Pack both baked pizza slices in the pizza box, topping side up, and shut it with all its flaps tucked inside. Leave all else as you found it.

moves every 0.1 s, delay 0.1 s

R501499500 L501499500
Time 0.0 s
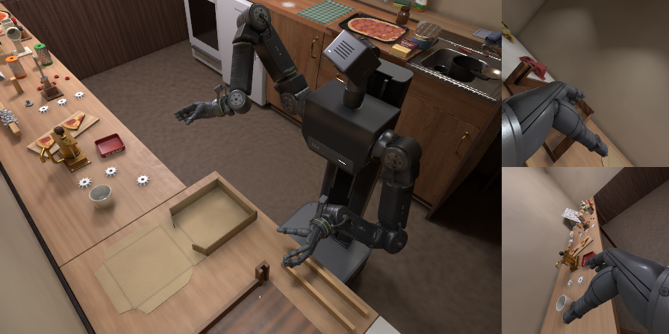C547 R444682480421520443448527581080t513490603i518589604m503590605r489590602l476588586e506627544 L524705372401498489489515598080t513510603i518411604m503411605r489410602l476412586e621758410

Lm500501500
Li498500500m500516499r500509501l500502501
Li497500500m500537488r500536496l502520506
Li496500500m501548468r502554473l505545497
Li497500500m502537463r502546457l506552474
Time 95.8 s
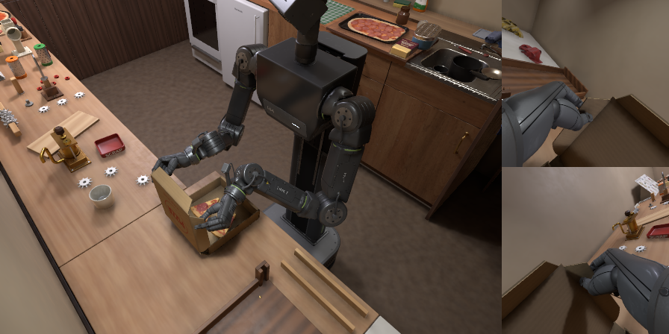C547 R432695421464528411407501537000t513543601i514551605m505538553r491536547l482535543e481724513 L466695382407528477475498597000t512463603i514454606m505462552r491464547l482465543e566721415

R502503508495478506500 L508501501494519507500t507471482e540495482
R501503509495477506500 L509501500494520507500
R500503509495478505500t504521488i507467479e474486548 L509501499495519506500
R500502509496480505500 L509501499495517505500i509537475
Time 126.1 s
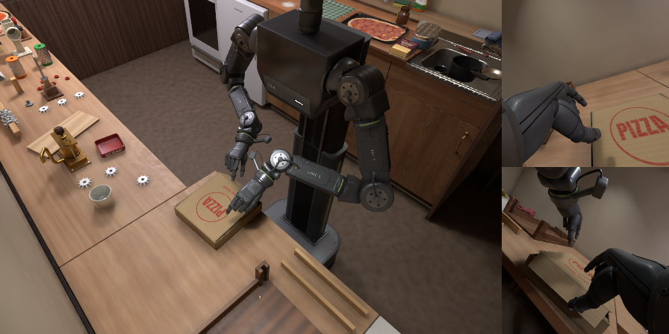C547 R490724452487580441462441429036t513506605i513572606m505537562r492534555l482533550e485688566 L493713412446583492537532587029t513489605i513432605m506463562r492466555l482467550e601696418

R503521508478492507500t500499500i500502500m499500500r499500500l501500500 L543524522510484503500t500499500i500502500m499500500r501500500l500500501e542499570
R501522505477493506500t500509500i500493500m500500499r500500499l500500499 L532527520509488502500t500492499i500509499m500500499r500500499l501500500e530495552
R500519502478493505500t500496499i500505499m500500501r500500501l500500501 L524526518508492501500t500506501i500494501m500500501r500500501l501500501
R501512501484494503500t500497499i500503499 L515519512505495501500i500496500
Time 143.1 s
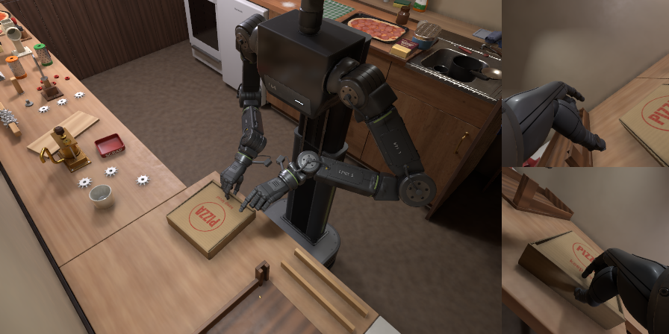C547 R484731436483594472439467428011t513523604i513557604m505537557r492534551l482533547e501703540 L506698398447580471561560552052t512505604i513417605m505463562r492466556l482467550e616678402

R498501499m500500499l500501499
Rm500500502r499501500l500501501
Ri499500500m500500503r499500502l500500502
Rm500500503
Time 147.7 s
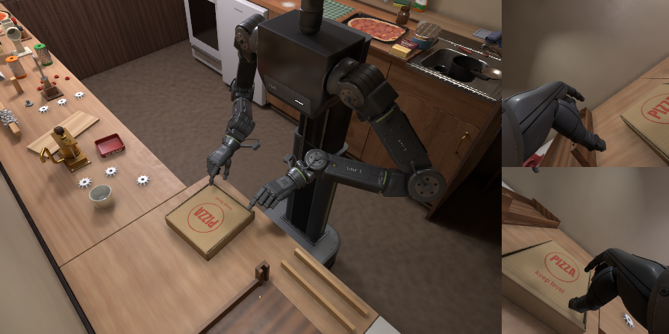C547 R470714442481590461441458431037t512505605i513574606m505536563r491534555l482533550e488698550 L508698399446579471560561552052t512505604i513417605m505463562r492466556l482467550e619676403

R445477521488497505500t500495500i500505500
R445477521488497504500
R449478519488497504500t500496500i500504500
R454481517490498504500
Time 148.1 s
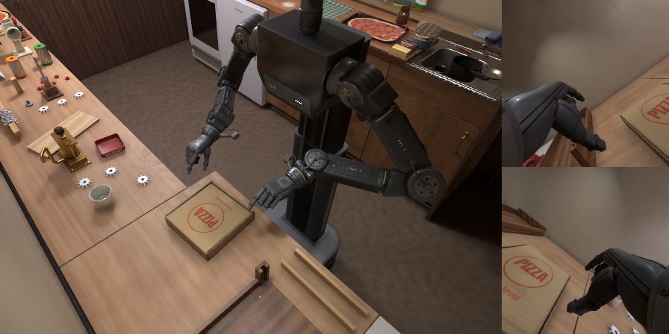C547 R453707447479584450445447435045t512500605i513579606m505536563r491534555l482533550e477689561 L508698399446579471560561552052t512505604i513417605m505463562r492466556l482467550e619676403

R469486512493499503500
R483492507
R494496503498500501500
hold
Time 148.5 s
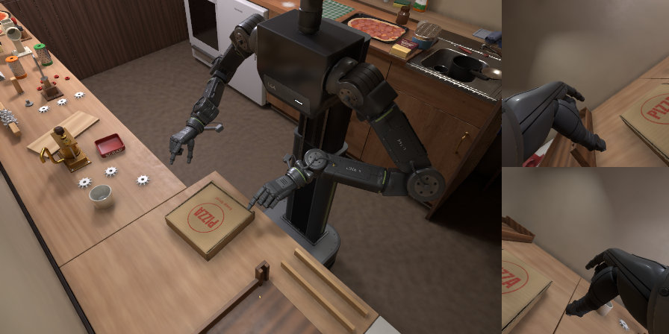C547 R443703450478579443448441438048t512498605i513581606m505536563r491534555l482533550e474685564 L508698399446579471560561552052t512505604i513417605m505463562r492466556l482467550e619676403

hold
hold
hold
hold
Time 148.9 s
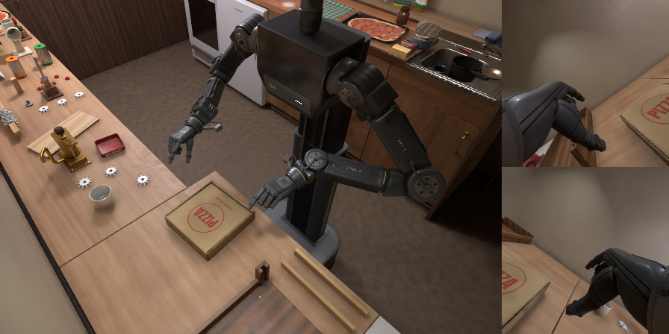C547 R442703450477579443448440439048t512498605i513581606m505536563r491534555l482533550e474685564 L508698399446579471560561552052t512505604i513417605m505463562r492466556l482467550e619676403

hold
hold
hold
hold
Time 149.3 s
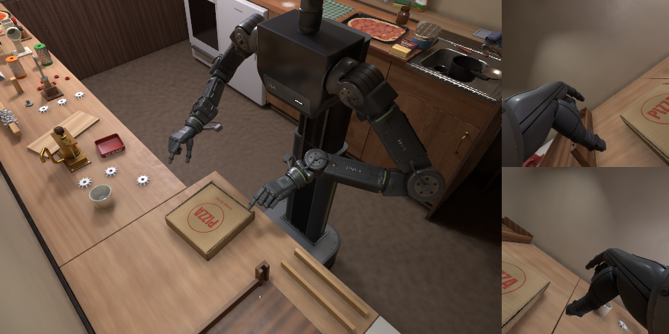C547 R442703450477579443448440439048t512498605i513581606m505536563r491534555l482533550e474685564 L508698399446579471560561552052t512505604i513417605m505463562r492466556l482467550e619676403

done
